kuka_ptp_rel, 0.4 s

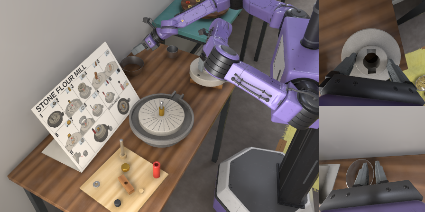R joints 93 41 70 78 46 38 62, 743 -223 71, 76 12 -64, -5 -97 -24, 22. L joints 109 -10 74 87 81 78 23, 384 -181 82, 11 -12 -99, -75 -66 0, 90. Torso joints 622. Camera 358 1040 1065, 14 -67 -72, -98 -21 0

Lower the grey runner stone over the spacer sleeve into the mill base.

R: PTP_REL {A1 0.00, A2 0.01, A3 0.00, A4 0.03, A5 -0.05, A6 0.01, A7 0.04}
L: PTP_REL {A1 1.57, A2 0.43, A3 1.37, A4 -0.18, A5 1.02, A6 1.72, A7 -1.35}
L: GRIP(79.7)
